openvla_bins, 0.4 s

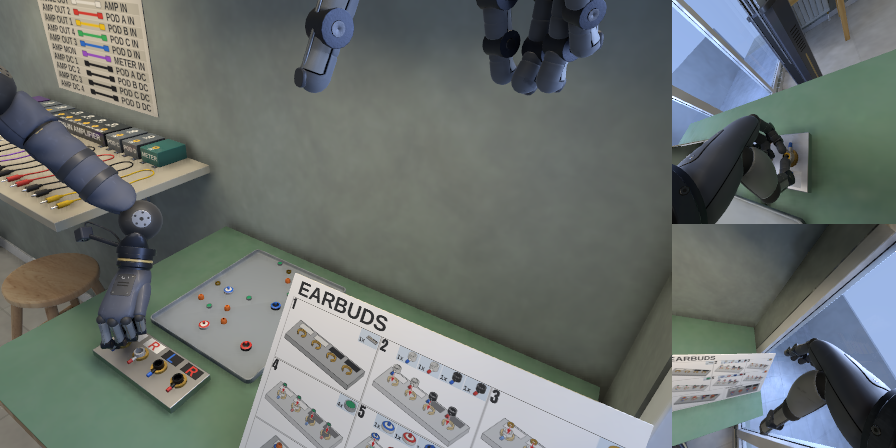R 45 -82 223, -6 87 49, 93 -13 34, 96, tips 15 -12 123, 21 106 124, 4 106 125, -13 107 122, -28 104 102. L -384 213 788, -6 87 49, 6 -49 87, 0, tips 18 -34 106, 19 -56 108, 7 -43 68, -10 -41 61, -22 -40 55. Base. Camera 618, 6 -87 -49

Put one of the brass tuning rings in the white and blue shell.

128 128 128 128 128 128 255 128 128 128 128 128 128 128 128 128 128 128 128 128 128 128 128 128 128 128 128 128 17 128 131 128 127 122 128 128 128 129 128 128 129 128 128 129 128 128 128
